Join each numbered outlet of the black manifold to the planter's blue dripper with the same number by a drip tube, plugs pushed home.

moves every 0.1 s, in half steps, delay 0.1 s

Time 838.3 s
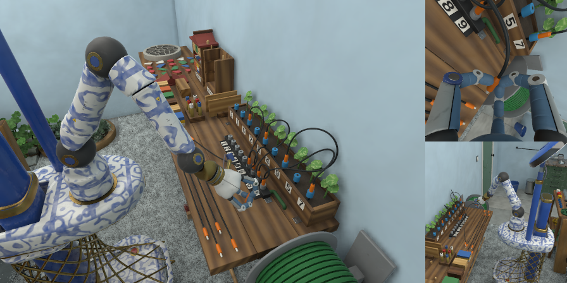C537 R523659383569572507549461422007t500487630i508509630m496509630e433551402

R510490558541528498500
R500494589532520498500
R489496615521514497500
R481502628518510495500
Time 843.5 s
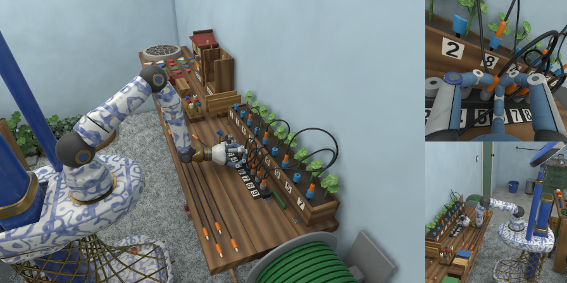C537 R528672452599508507507504400006t500487631i509508632m498508631e445590458

R501530498
R504524497
hold
hold
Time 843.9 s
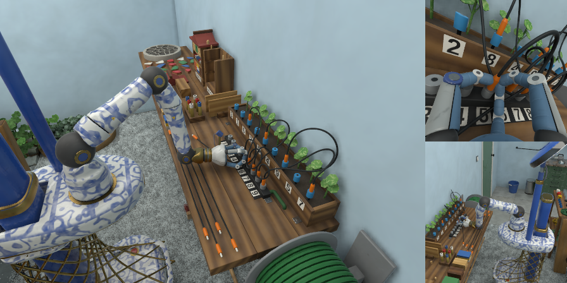C537 R528674452599508507507505400006t500487631i510508632m499508631e445591458

R504510497t500525480i472482468
R504500497
R504498497m521481468
hold
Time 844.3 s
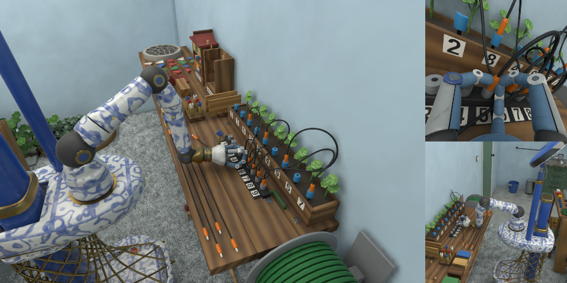C537 R528673452599509507507504400006t500487631i509508632m498508631e445590458

hold
R504498497
R504496497
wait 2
R504498497t500523483i475483472m520484472
Rt500512491i486489486m509491486
Rt500498499i502498498m493500498
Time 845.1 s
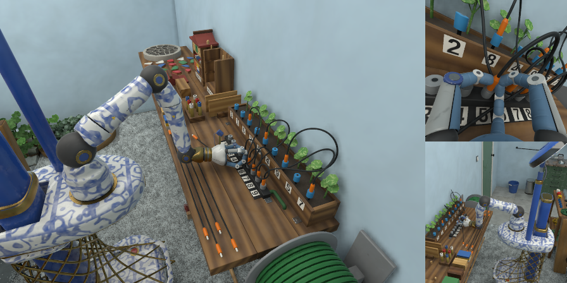C537 R528673452599509507507504400006t500487631i508508632m498509631e445590457

R504500497t500493501i509502501m487504501
Rt500493502i511502502m486504502
Rt500494502i511503502m486503503
Rt500497501i504502501m487502503
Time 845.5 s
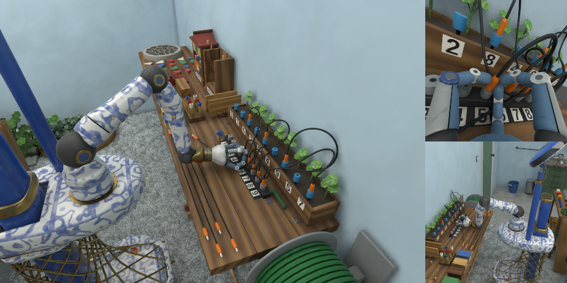C537 R528673452599509507507504400017t500481632i514509632m490510630e445590457

R500502500t500500501i500501500m487501504
R489502499t500501500i498500500m486501504
R477500498m486500505
R459498498m487500504
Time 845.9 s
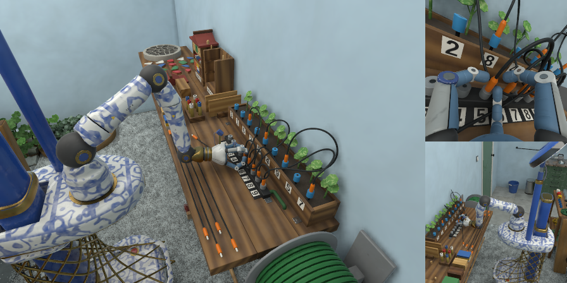C537 R527672452599509507507503400024t500479633i518511633m485511631e444589457

R444492502502502501500
R429484508510514507500m498500501
R420476519521526517500m507499499e445436504
R422470533526534524500m509499498
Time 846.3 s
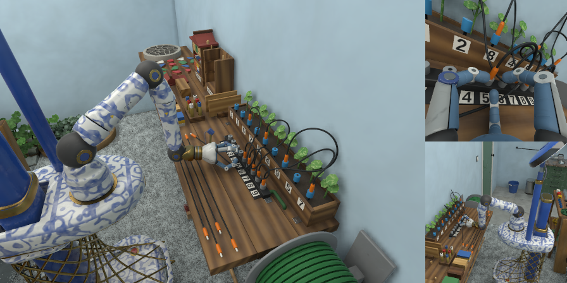C537 R516671452599511504503506400031t500480633i517510633m473511635e440585459

R428464548529536527500m509499498
R439462562529534532500
R448460572531532537500
R452464577531526542500
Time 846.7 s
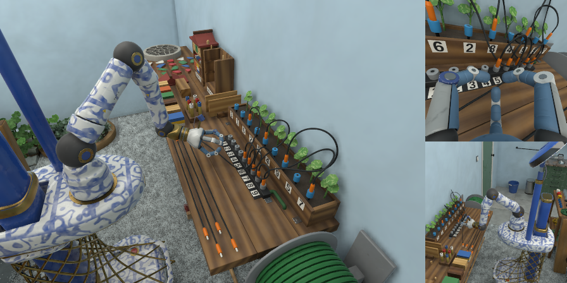C537 R501664460594530485477524406025t500480633i517510633m482510633e427567455

R454468578533520542500
R454474573532518544500
R453480571531516546500
R452486568530514548500
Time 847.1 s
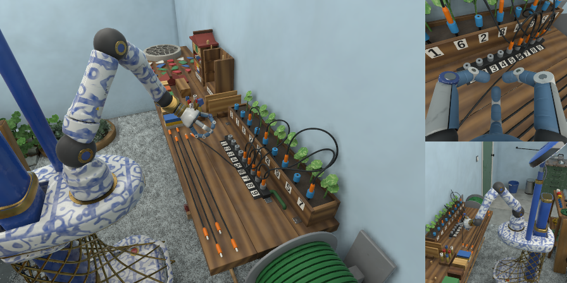C537 R491659475577560480453533418024t500480633i517510633m483510633e420556445

R453492566529512550500
R455498561525512550500
R457504557522510551500
R460514552521510552500
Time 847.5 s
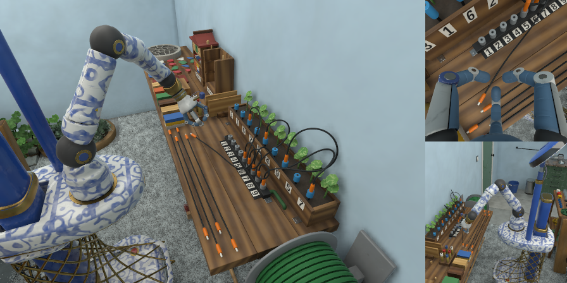C537 R480658489551585488435529430024t500480633i517510633m483510633e422554440

R464526547521510554500
R472540540518508555500e581546483
R480548528515506552500e594560476
R489552515513504537500e582558477
